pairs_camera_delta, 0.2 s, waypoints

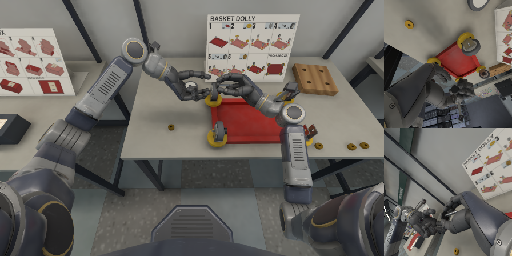R 96 -143 538, -100 0 0, 0 -89 46, 18, tips 15 29 124, 24 63 125, 6 63 125, -10 43 56, -22 42 51. L 47 -145 537, 100 0 0, 0 -64 -77, 40, tips 15 -19 125, 24 -75 125, 6 -75 125, -10 -40 66, -21 -39 60. Base. Head 0 57. Camera 598, 0 -54 -84

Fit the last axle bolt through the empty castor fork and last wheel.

R: position x=+0 y=+0 z=+0 grip=-15 thumb thumb_x=+1 thumb_y=+17 thumb_z=-5 index index_x=-2 index_y=-9 index_z=-3 middle middle_x=-1 middle_y=-8 middle_z=-3 ring ring_x=+0 ring_y=-1 ring_z=+0 little little_x=+1 little_y=-1 little_z=+1 | L: position x=+24 y=+1 z=+0 rotation rx=+0.9 ry=+0.0 rz=+0.1 grip=+1 thumb thumb_x=+0 thumb_y=+0 thumb_z=+0 index index_x=-1 index_y=+1 index_z=+0 middle middle_x=+0 middle_y=+0 middle_z=+0 ring ring_x=+0 ring_y=+0 ring_z=+0 little little_x=+0 little_y=+0 little_z=-1 | base forward=+1 left=+0 turn_left=+0.0 | head pan=+0.2 tilt=-0.5
